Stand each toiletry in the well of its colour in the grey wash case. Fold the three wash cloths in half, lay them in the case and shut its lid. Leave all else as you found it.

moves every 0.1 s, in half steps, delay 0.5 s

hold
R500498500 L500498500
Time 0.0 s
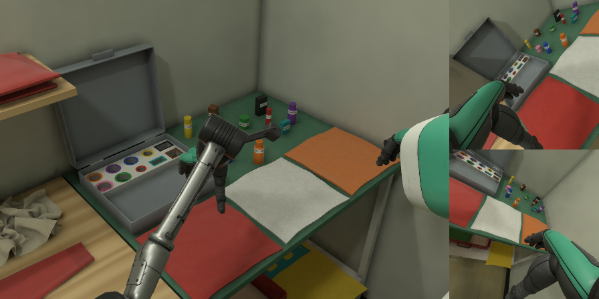C534 R587639427501600500462500592096t515488623i521606624m504606625r487607622l472604602e672621379 L492646427500600501537500407096t515512623i521394624m504394625r487393622l472396602e465632334

hold
Re498508504 Le498506504
Re497514507 L500498500e497512507
R501498498e495518511 Le495516511
R500496500e494520513 L500494500e497516512
Re491524514 Le496518514
R499496497e490528517 Le495520515
Re488532521 Le494524517
Re486534524 Le494526522
Re485536526 Le495528524
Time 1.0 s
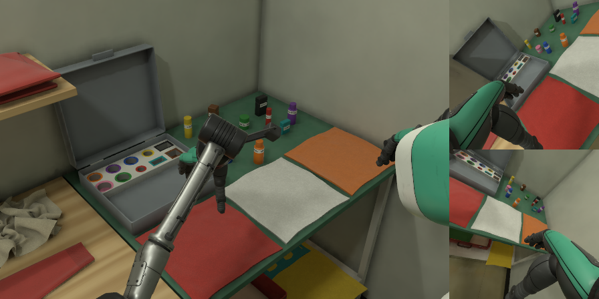C534 R587639427501600500462500592096t515488623i521606624m504606625r487607622l472604602e672623381 L492646427500600501537501407096t515512623i521394624m504394625r487393622l472396602e465634335

Re482540529 Le494528526
Re478542532 L500494500e495528529
Re477542535 Le495530529
Re474540536 Le496530531
Re473540538 Le496530531
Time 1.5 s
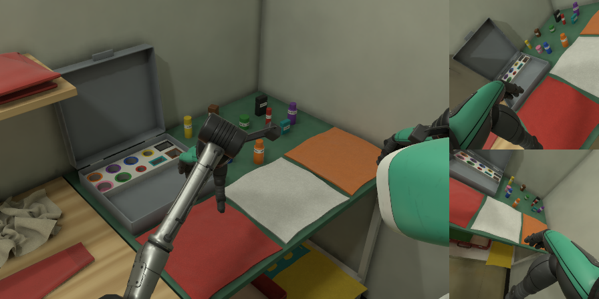C534 R587638427501600501462500592096t515488623i521606624m504606625r487607622l472604602e669630385 L492646427500600501537501407096t515512623i521394624m504394625r487393622l472396602e464640339

Re471538539 Le496528531
Re471534539 Le498528532
Re483520532 Le498526532
R499498497500498500500e496504522 Le494522531
Re503498517 Le486510524
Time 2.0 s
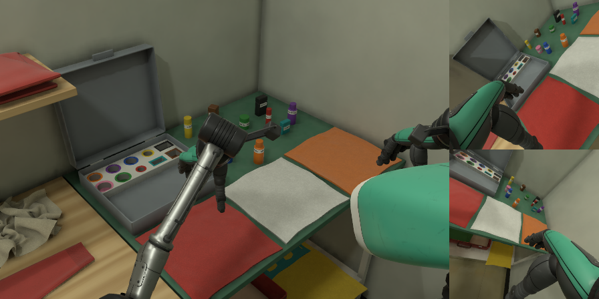C534 R587638427501600501462500593096t515488623i521606624m504606625r487607622l472604602e664641394 L492646427500600501537501407096t515512623i521394624m504394625r487393622l472396602e462648347

Re502498514 Le478500518
Re499500515 Le475496515
Re495506515 L500500500e478498514
R500500500499500502500e493508514 L500500500e482500514
Re496504509 Le487498509
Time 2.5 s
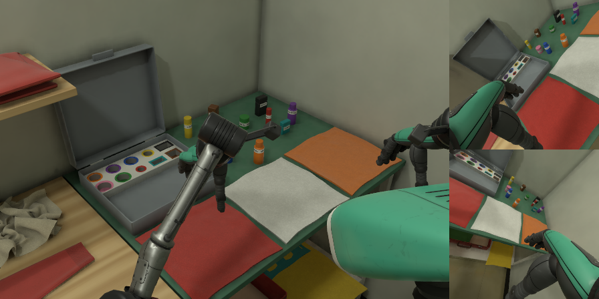C534 R587638427501600501462500592096t515488623i521606624m504606625r487607622l472604602e659647402 L492646427500600501537501407096t515512623i521394624m504394625r487393622l472396602e462655355

Re498502504 L498500499e489500506
Re499500502 Le492498503
Re499502502 Le494502504
R500502500e500502500 L502502501e495500502
Le496502503
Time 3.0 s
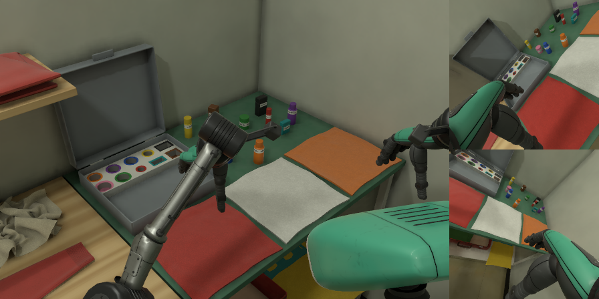C534 R587639427501600501462500592096t515488623i521606624m504606625r487607622l472604602e658648406 L492646427500600501537500407096t515512623i521394624m504394625r487393622l472396602e457655359

R500502500 L500502500
hold
hold
B501500501
B506499504
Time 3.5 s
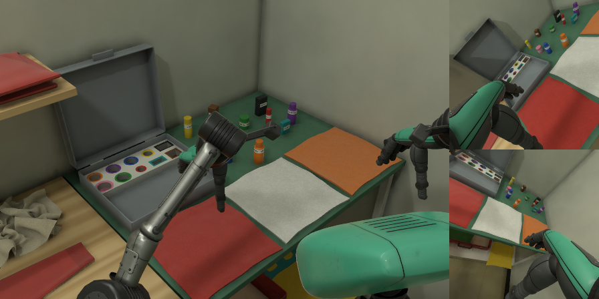C534 R587639427501600500462500592096t515488623i521606624m504606625r487607622l472604602e658649407 L492646427500600501537501407096t515512623i521394624m504394625r487393622l472396602e455654360

B512497509
R498502504 B518495513
B523494517
B528493520
B532492523
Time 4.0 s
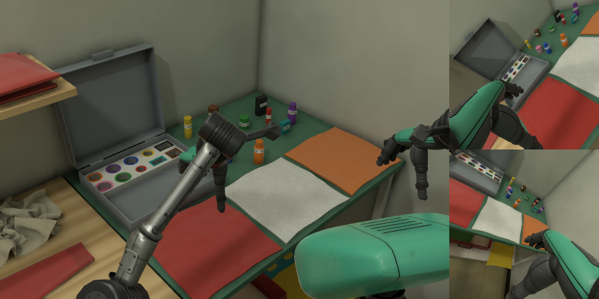C534 R587639427500600501462500592096t515488623i521606624m504606625r487607622l472604602e658649408 L492646427500600501537501407096t515512623i521394624m504394625r487393622l472396602e454654361

B534492524
B534492525
B533492524
B531492523
B528493521
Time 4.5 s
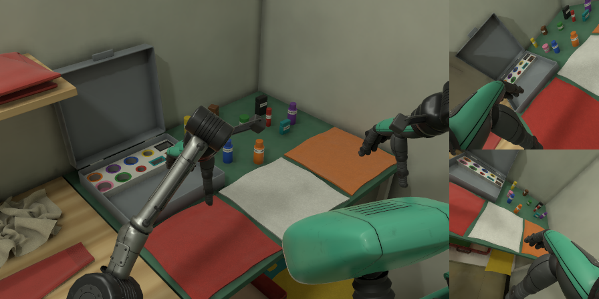C534 R579639438500600501457500590096t515488623i521606624m504606625r487607622l472604602e650649422 L484646433500600501542501409096t515512623i521394624m504394625r487393622l472396602e450655365

B524494518
B519496513
B513497509
B506498505
B502499502
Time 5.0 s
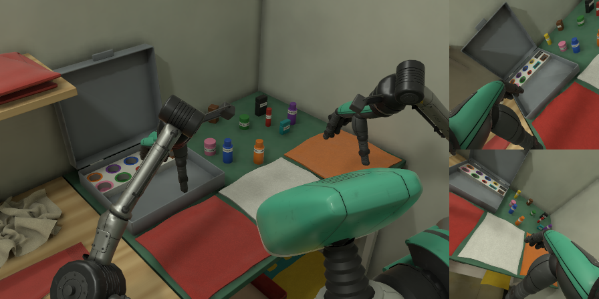C534 R564639455500600500450500586096t515488623i521606624m504606625r487607622l472604602e637649446 L470646443500600501550500413096t515512623i521394624m504394625r487393622l472396602e442655371

B501500500
B502500501
B503499502
B504499503
B505499503
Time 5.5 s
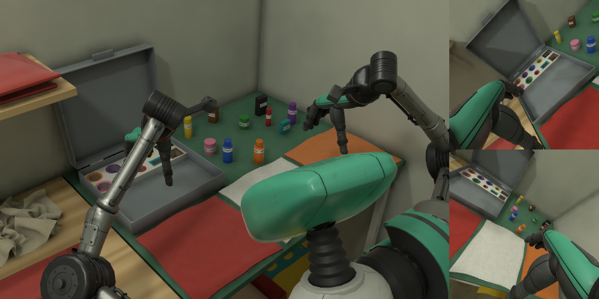C534 R555639464501600500446500584096t515488623i521606624m504606625r487607622l472604602e629649457 L462647447500600500553500415096t515512623i521394624m504394625r487393622l472396602e437655374

B505499504
B506498505
B507498505
B508498505
B509498506
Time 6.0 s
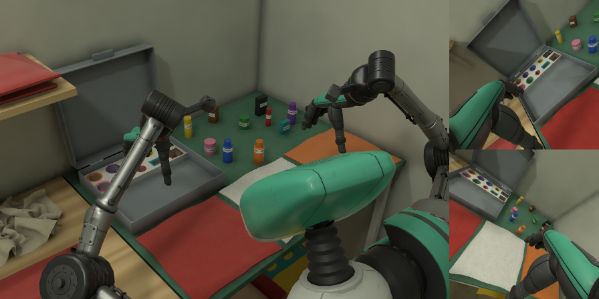C534 R555639465500600500445500584096t515488623i521606624m504606625r487607622l472604602e628649459 L461647447500600501554500416096t515512623i521394624m504394625r487393622l472396602e437655375

B509498507
B510497507
B510497507
B510497508
B510498508
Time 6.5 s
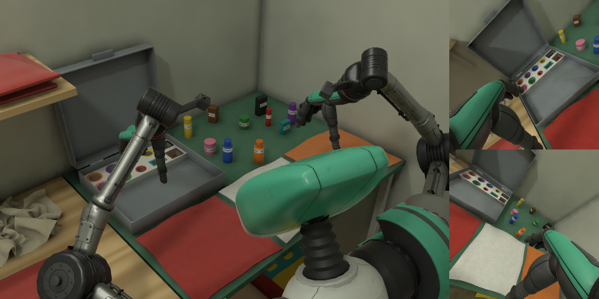C534 R552639468500600501444500583096t515488623i521606624m504606625r487607622l472604602e625649463 L458646449500600501555500417096t515512623i521394624m504394625r487393622l472396602e435655376

B511497508
B511497508
B511497508
B511498508
B511497508
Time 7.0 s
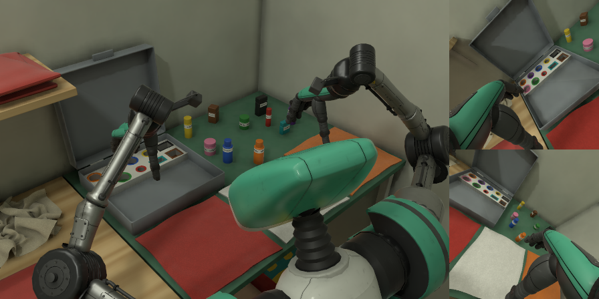C534 R547639472500600500442500581096t515488623i521606624m504606625r487607622l472604602e620649469 L454647451500600501557500418096t515512623i521394624m504394625r487393622l472396602e432655377

B511497508
B510497507
B510498507
B509498507
B509498506
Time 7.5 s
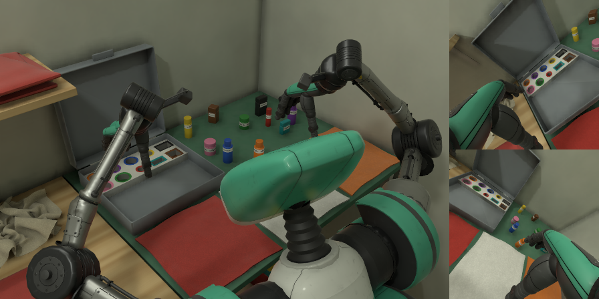C534 R541639477500600501440500580096t515488623i521606624m504606625r487607622l472604602e614649476 L448646453500600501560500420096t515512623i521394624m504394625r487393622l472396602e429655379

B508498506
B508498505
B506498505
B506498504
B505499504
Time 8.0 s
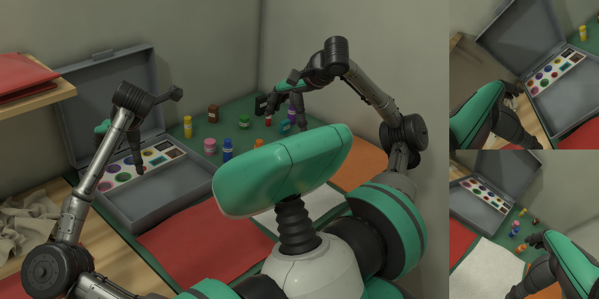C534 R535639482500600501437500578096t515488623i521606624m504606625r487607622l472604602e608649483 L443646455500600501562500421096t515512623i521394624m504394625r487393622l472396602e426655380

B504499503
B503499503
B503499502
hold
hold
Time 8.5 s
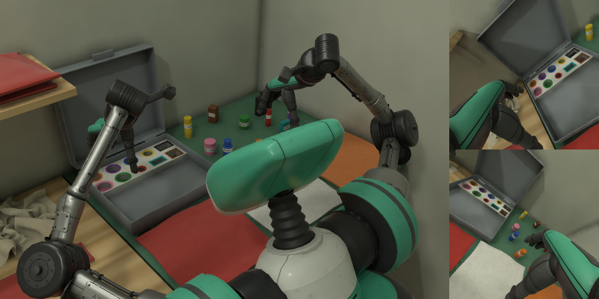C534 R531639485500600501436500577096t515488623i521606624m504606625r487607622l472604602e604649487 L440647457500600501563500423096t515512623i521394624m504394625r487393622l472396602e425655382

hold
hold
hold
hold
hold
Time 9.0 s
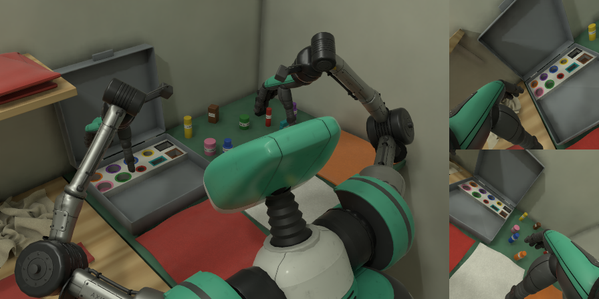C534 R529639486500600501435500576096t515488623i521606624m504606625r487607622l472604602e603649489 L439647457500600501564500423096t515512623i521394624m504394625r487393622l472396602e424655382

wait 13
Ri501500500r500487501l500497502
Ri502500500m501500500r500460494l502476507
Ri502500500m502500500r502439468l506444494
Rm502500500r503450451l507440465
Rr502477453l504463454
Rr501496475l501492467
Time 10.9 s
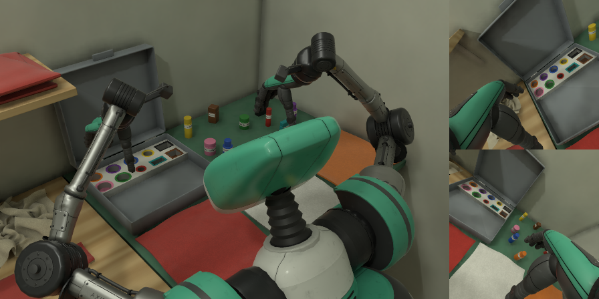C534 R529639486500600501435500576096t515488623i521606624m504606625r487606622l472604602e603649489 L439646457500600501564500423096t515512623i521394624m504394625r487393622l472396602e424655382

Rr500500491l500501486
Rt500501500i500497501m500499500l501501494
R496502505500502500500t500506501i500490501m500493500l501500497 L500500496
R490506511500504500500t500511501i500486501m500488500e500498500 L498502490500502500500e492498483
R477512525500508500500t500515501i501488500m500488500e501492498 L493508477500506500500e486496465
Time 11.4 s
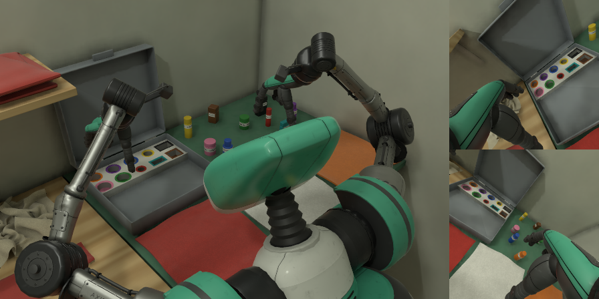C534 R529639486500600501435500576096t515488623i523606624m506606625r490540571l478538568e603649489 L439646457500600501564500423096t515512623i521394624m504394625r487393622l472396602e424655382

R466518539500512500500t500513500i501489500m500488500e499488497 L489512466500510500500e481498447
R453524553500516500500t500512500i500490500m500488500e488492503 L486516454500512500500e480498431
R447530561500520500500t500506500i500496500m500489500e473498510 L485520447500512500500e479498417
R443534566500522500500t500506500i500496500m500495500 L482522443500514500500e483494408
R439536569502522501500t500502500i500499500m501500500 L482522445499514497500e489498411
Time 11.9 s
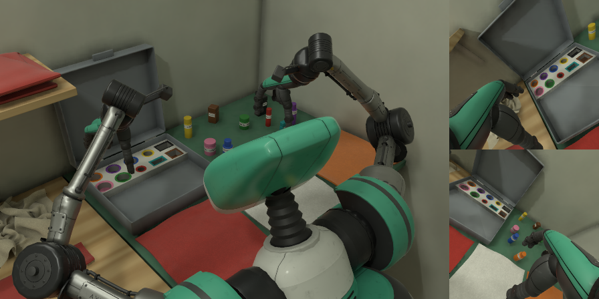C534 R528640488500600501437500578083t515496624i523593626m506597625r490540566l479539560e602649489 L438647456500600501563501422096t515512623i521394624m504394625r487393622l472396602e423654381

R439534569501524503500t500509500i500495500m500498500r500500498l500500499 L482520443499514497500e494508420
R442534568502524501500t500501500i500499500m500498500r500500499l500499500 L484520444498514499500e496518428
R442534568502522501500m500499500l500499500 L482522443500514500500
R442534568502522501500r500500501l500500501 L482520443500514500500
R443538564502526501500 L482522443498514499500
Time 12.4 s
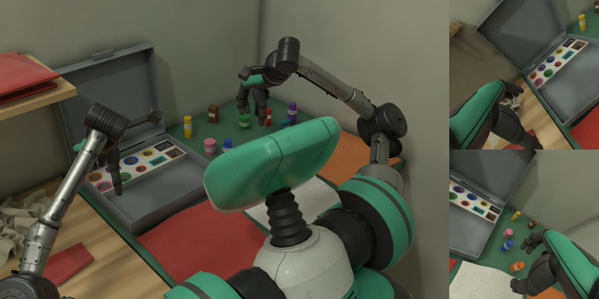C534 R515647503501600500450501587057t515511624i524583626m506583625r490540566l479539560e597647491 L434652443499600501554501416096t515512623i521394624m504394625r487393622l472396602e418654362

R448540559502528501500 L484520444498514499500
R453552553501522503500 L484520444501514498500
R460566548 L484520444501514498500
R470572537502504501500 L484520448500514500500
R477572525 L486518454500512500500
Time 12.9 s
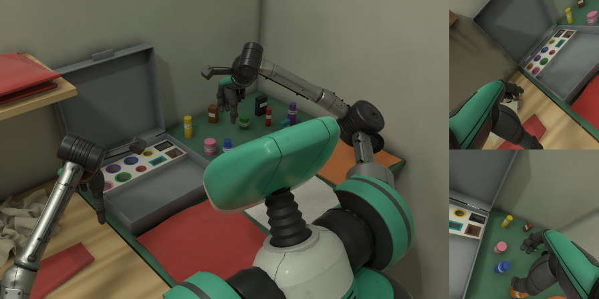C534 R500656520501600500469501595054t515513624i524581626m506582625r490540566l478539560e584648494 L430658429500600500543501410096t515512623i521394624m504394625r487393622l472396602e417658342

R487558514 L490512464498508499500
R495538506 L493508477498506499500
R499518502 L497504488
hold
hold
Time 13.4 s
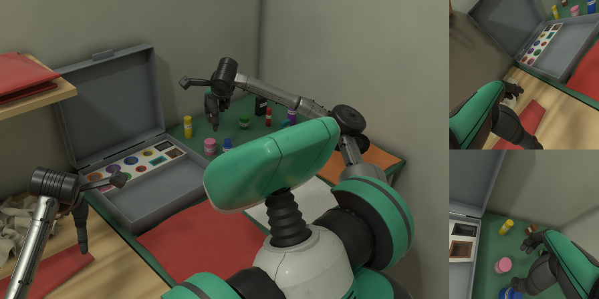C534 R490671533500600500481500598054t515512624i524581626m506582625r490540566l478539560e574652495 L425664415500600501531501405096t515512623i521394624m504394625r487393622l472396602e423660322

L500498500
hold
hold
hold
hold
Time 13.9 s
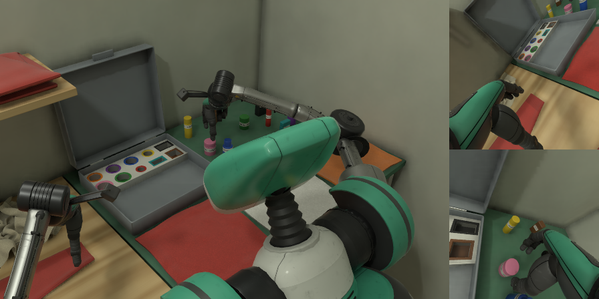C534 R488678534500600500481500598054t515512624i524581626m506582625r490540566l478539560e574656496 L424665411500600500528500404096t515512623i521394624m504394625r487393622l472396602e427660314

R501498498
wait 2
R500504500
R500510500
R500522500
R498530499
R498536499
R498534499500498500500
R499526497
R501516498
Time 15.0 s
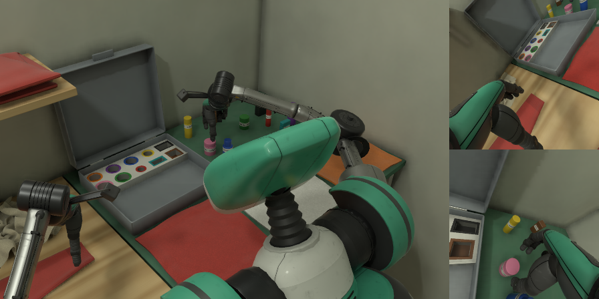C534 R488679534500600500481500598054t515512624i524581626m506582625r490540566l478539560e574656496 L424665411500600500528500404096t515512623i521394624m504394625r487393622l472396602e427660315

R500506500
hold
hold
hold
Rt500505500i500495500m500495500
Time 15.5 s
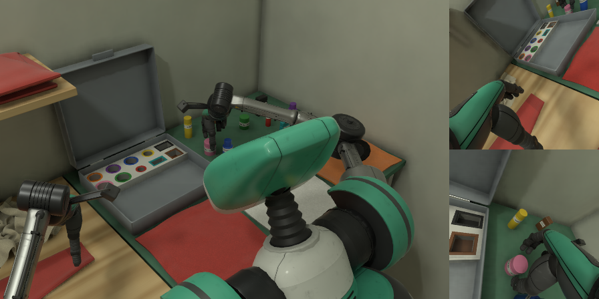C534 R488687534500600500480500598054t515512624i524581626m506582625r490540566l478539560e576659496 L424665411500600500528500404096t515512623i521394624m504394625r487393622l472396602e427660315

hold
Rt500505500i500495500m500495500
Rt500504500i500494500m500495500
Rt500504500i500494500m500495500
Rt500504500i500494500m500495500
Rt500504500i500494500m500495500
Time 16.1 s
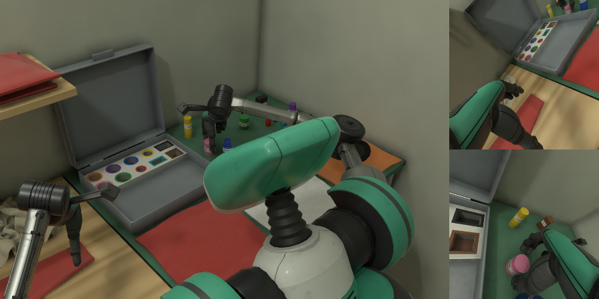C534 R488688534500600500480500598049t515514624i524579626m506579625r490540566l478539560e576660496 L424665411500600500528500404096t515512623i521394624m504394625r487393622l472396602e427660315

Rt500504500i500494500m500495500
Rt500499500i500494500m500495500
Rt500499500i500499500m500495500
Rm500495500
Rm500494500
